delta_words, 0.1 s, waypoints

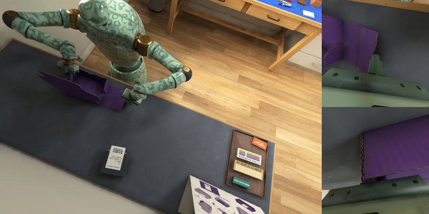R -490 951 549, -17 81 -56, 95 -2 -31, 10. L -118 954 433, -43 89 14, 84 45 -29, 0. Base. Camera 1780, 10 92 38, 99 -10 0

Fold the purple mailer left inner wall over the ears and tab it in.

R left 2 down 8 near 2 tipnear 2 cw 1 close 2 L left 21 up 20 away 7 tipaway 2 tipleft 7 open 1 B500500500
